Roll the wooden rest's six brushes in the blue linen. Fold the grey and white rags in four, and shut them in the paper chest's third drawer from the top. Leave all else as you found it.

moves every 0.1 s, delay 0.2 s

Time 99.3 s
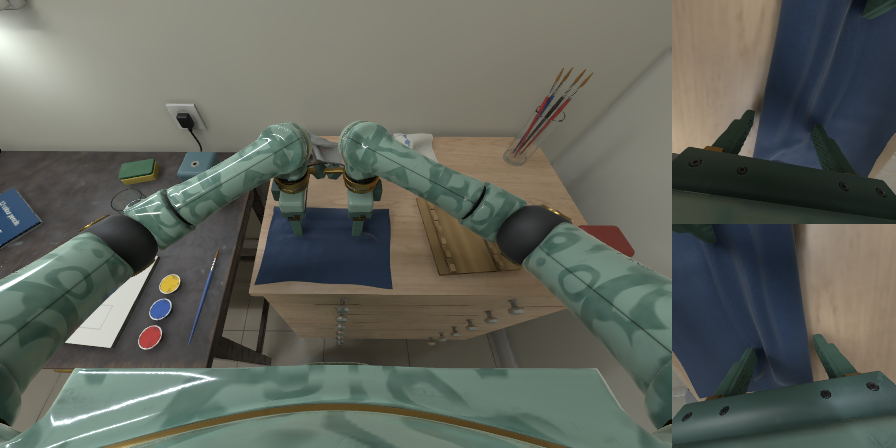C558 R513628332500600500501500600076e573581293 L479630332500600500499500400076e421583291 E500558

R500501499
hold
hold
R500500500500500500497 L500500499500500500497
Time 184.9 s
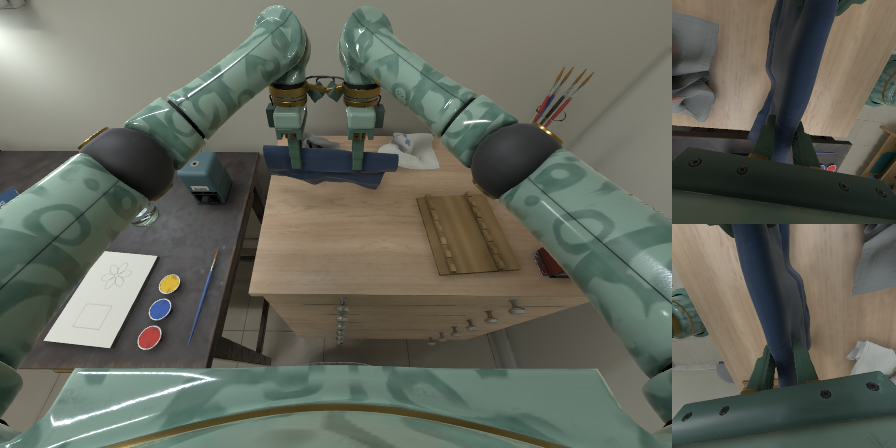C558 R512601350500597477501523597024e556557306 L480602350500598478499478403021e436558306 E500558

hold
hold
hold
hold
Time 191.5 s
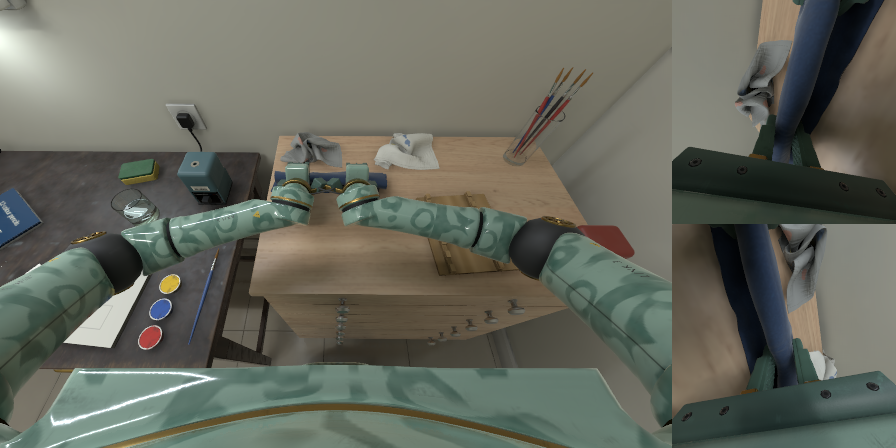C558 R512624363501555584501416555024e578584290 L480626363500554584499584446021e415587285 E500558

R500497501 L500497501
R500497501 L500497501
R500497498 L500497497
R500497494499500500500 L500498494499500500500
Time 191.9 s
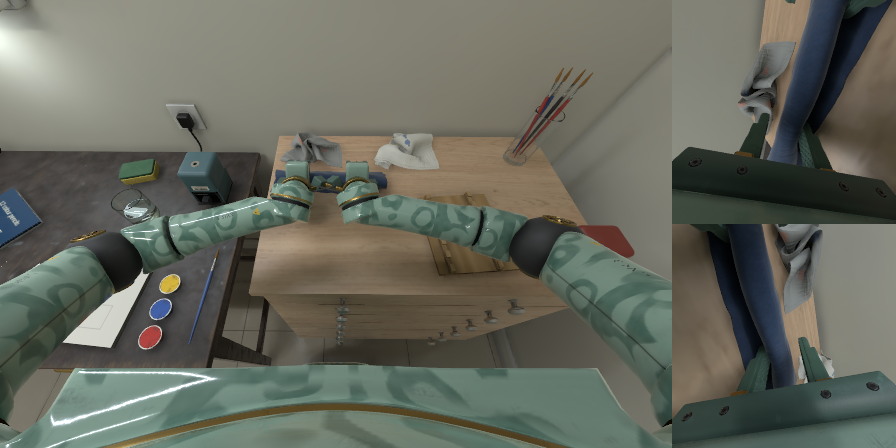C558 R512623364500554584501416554039e578584290 L480624364500554584499584446039e415586286 E500558

R500498492 L500499492
R500498492499500500500 L500499492499500500500
R500499492 L500499492
R500498492499500500500 L500498492499500500500
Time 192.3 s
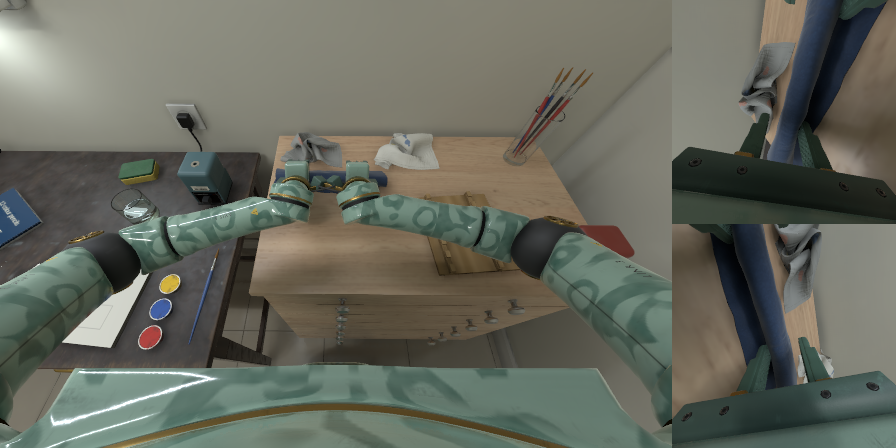C558 R512622362500555583501417555039e579584290 L480624362500555583499583445039e415587285 E500558

R500499492498500500500 L500498492498500500500
R500498492 L500498491498500500500
R500496489496500499500 L499496490496500500500
R500493487494500500500 L500494487494500500500
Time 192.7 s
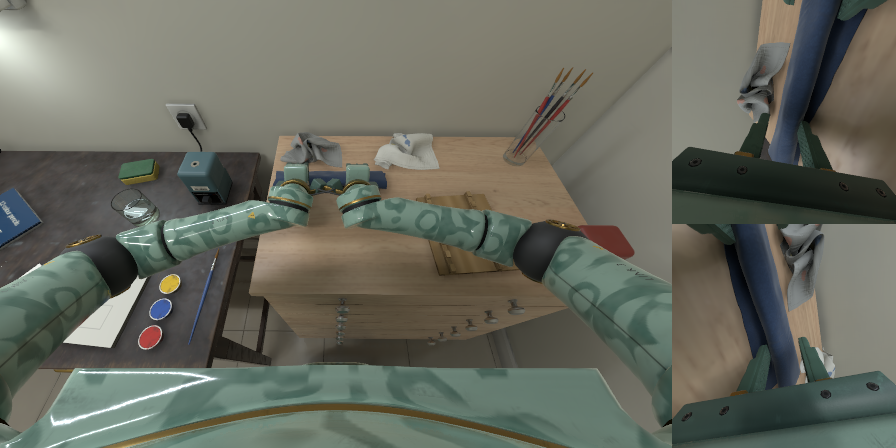C558 R512622359500557582501418557039e580585289 L480623359501557582499582443039e414587284 E500558

R500491486492500500500 L500492486492500500500e498497502
R500492485492500500500 L501492485492500500500e499497503
R500492485492500500500e501498502 L500491486492500500500
R500493486492500500500 L500492485492499500500
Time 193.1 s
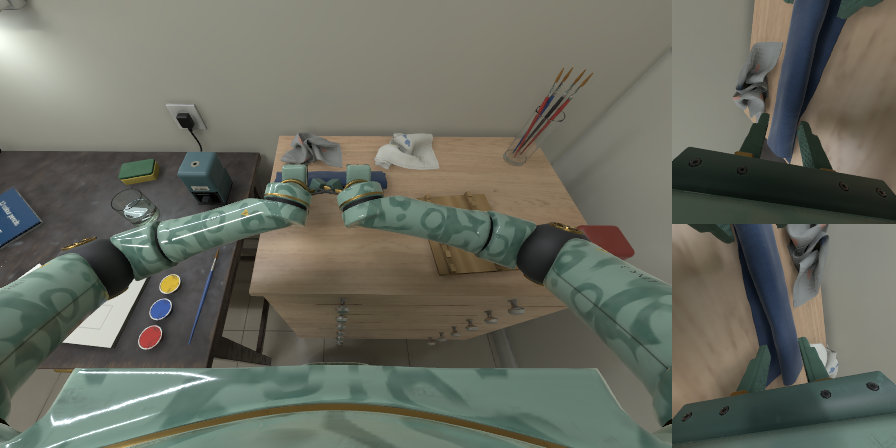C558 R512620354500563578500422563039e581585288 L480621354501563577499577437039e413587284 E500558

R500493488489500500500 L500494488489499500500
R499495491486500500500 L500496491486500500500
R499496493485500500500 L500496494485500500500
R500496493485500500500 L500496493485500500500
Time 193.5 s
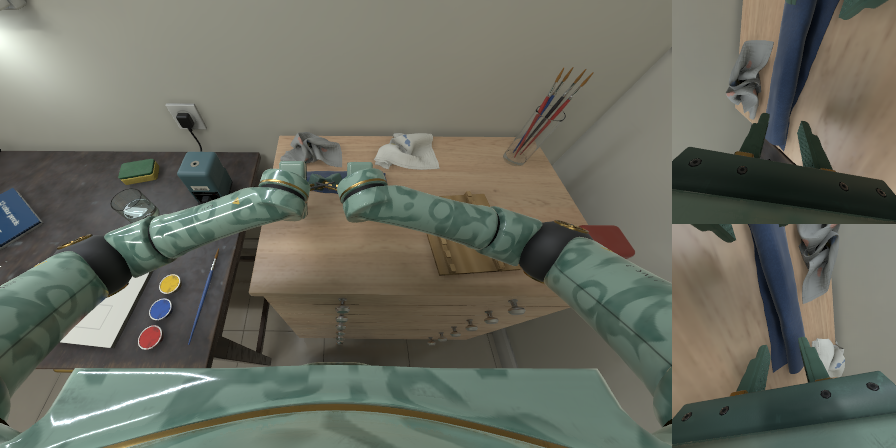C558 R512617348500573569500431573039e581585289 L480618348500573569500569427039e413587285 E500558

R501496493485500500500 L500496492485500501500
R500496492485500500500 L500496492485500500500
R499496492485500500500 L500495493485500500500
R500495493486500500500 L500496493486500500500
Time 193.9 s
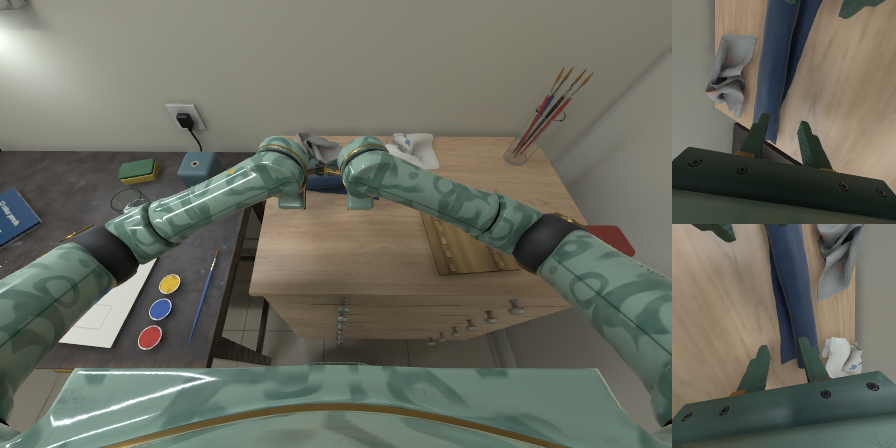C558 R512615345500586551500449586039e579583291 L480616345500586551499551414039e416584288 E500558

R500496496491500500500 L500497495491500500500
R500498498
hold
hold
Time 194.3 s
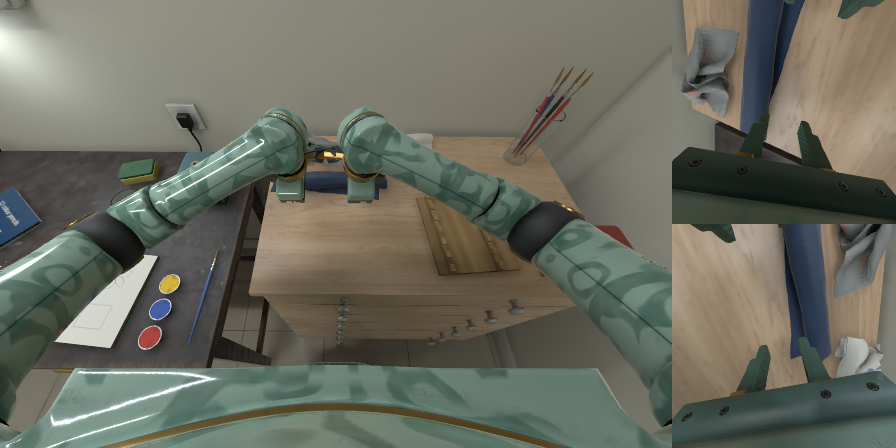C558 R512614343500594535500465594039e576579294 L480615343501594535499535406039e418581291 E500558

R500503512494500500510 L500502512494500500510
R500505524487500500521 L500505524487500501521
R500505531484501500500 L500505531484500501500
R501505531484500500510 L500505531484500500510
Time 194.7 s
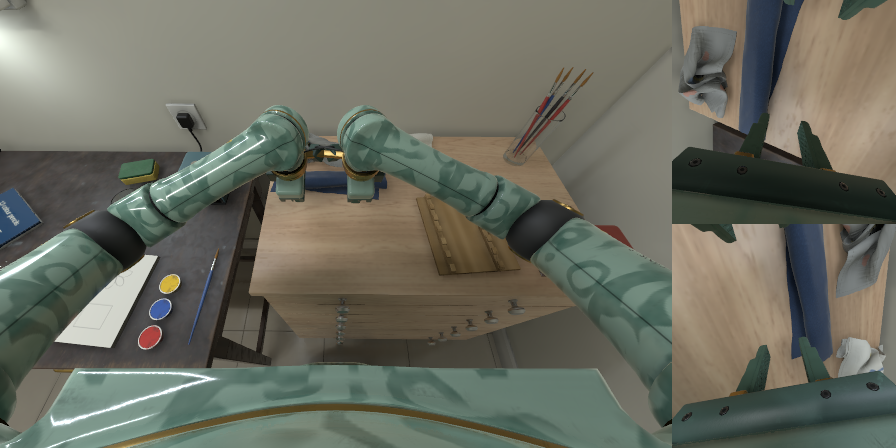C558 R512614344500595531500469595050e575579295 L480615345500595531499531405041e419580292 E500558

R500504530485500500500 L500503530485500500500
R500504528486500500500 L500504527486500500500
R500507517491500500500 L500507517491500500500
R500511506496500500500 L500511506496500500500
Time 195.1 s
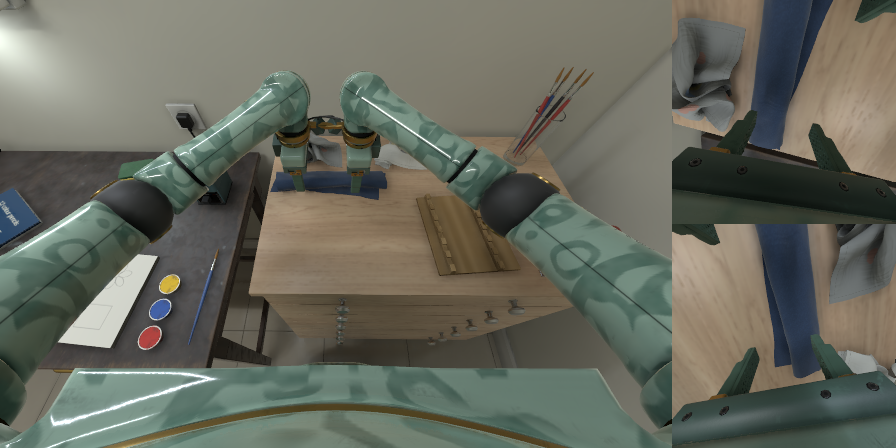C558 R512617357500600508500492600070e562571301 L480618357500600508499508400070e432572300 E500558

R500512500499500500500 L500512500499500500500
R500512499499500500500 L500512499499500500500
R501513500499500500500 L500513500
R500513500 L500513500499500500500
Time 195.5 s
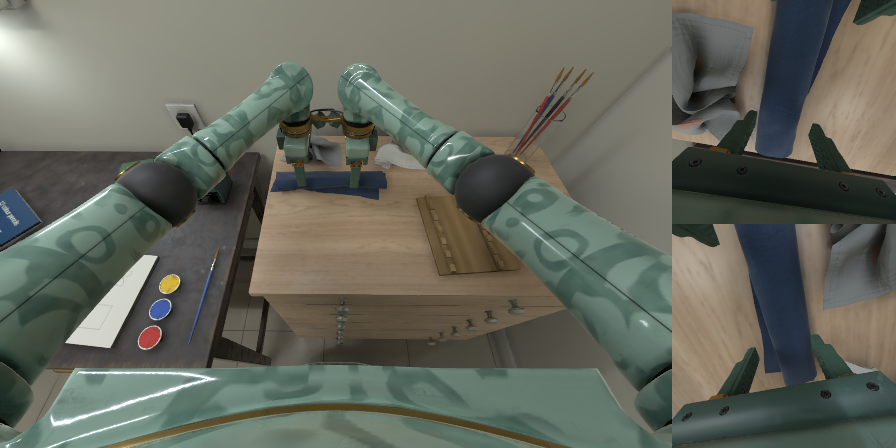C558 R512621361500600498500502600070e553566303 L480622362500600498499498400070e440568302 E500558

R500510499 L500510499
R500506499500500500500 L500506500
R500504500 L500504500
R500504500 L500504500
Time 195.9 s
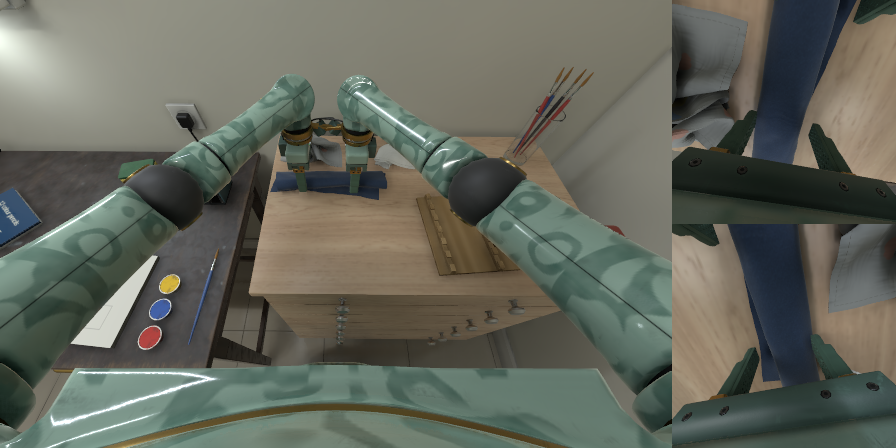C558 R512626361500600497500503600070e551567302 L480627361500600496499496400070e442569302 E500558

R500505500 L500505499
R500505499 L500504500
R500503499 L500502500
hold
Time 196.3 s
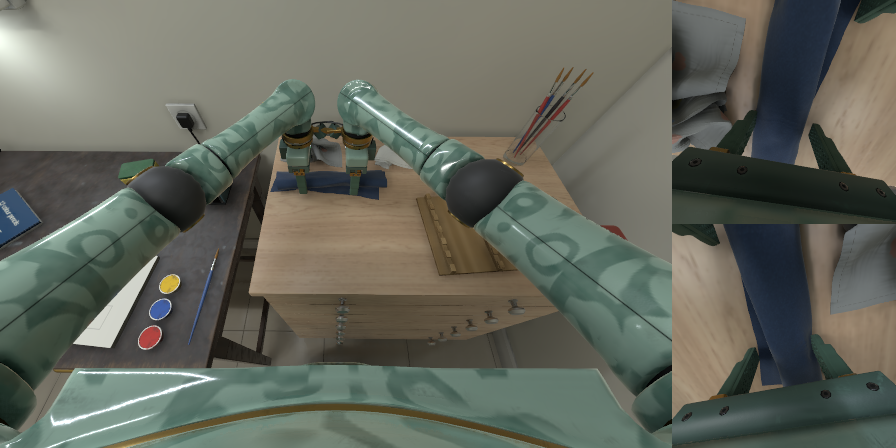C558 R512628362500600497500503600070e550567302 L480629362500600497499497400070e443570301 E500558

hold
hold
hold
hold
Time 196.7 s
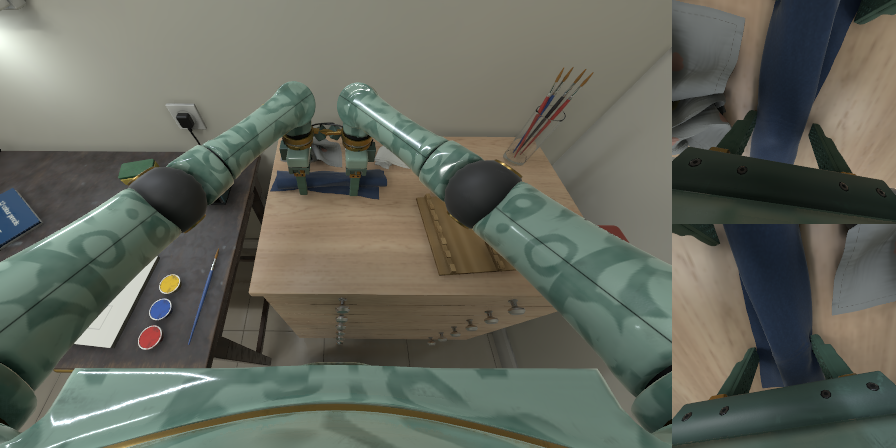C558 R512629362500600497500503600070e550567301 L480630362500600497499497400070e443570301 E500558

hold
hold
hold
hold
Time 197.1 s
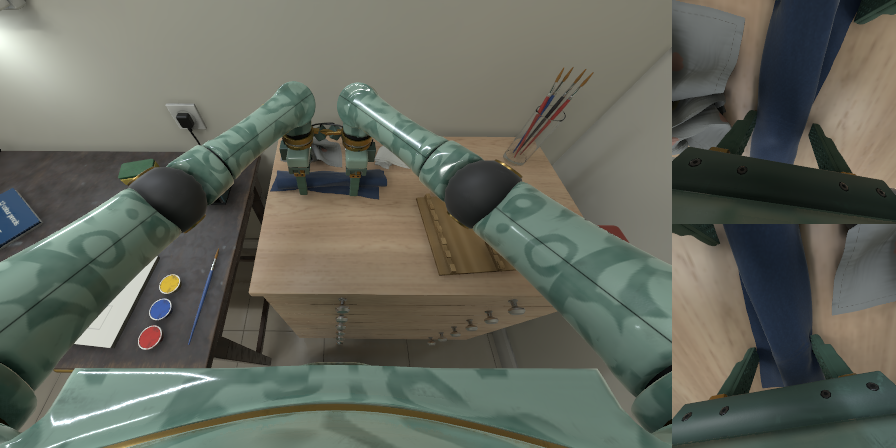C558 R512629362500600497500503600070e550567301 L480630362500600497499497400070e443570301 E500558

hold
hold
hold
hold
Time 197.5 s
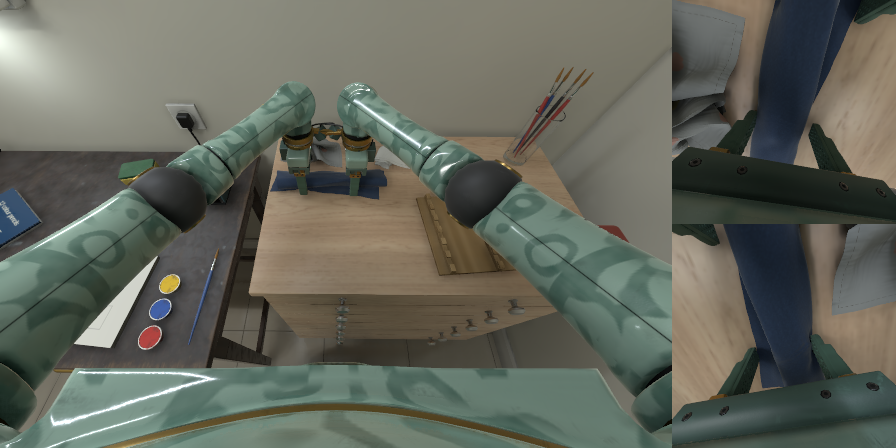C558 R512629362500600497500503600070e550567301 L480630362500600497499497400070e443570301 E500558

hold
hold
hold
hold
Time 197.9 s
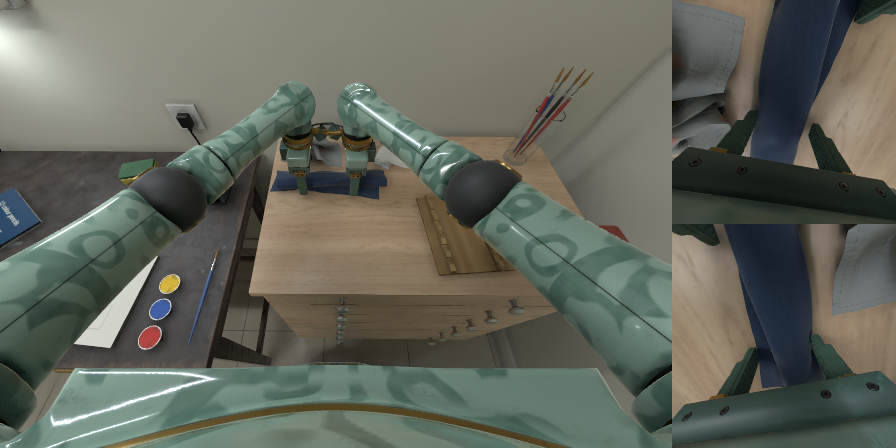C558 R512629362500600497500503600070e550567301 L480630362500600497499497400070e443570301 E500558

hold
hold
hold
hold
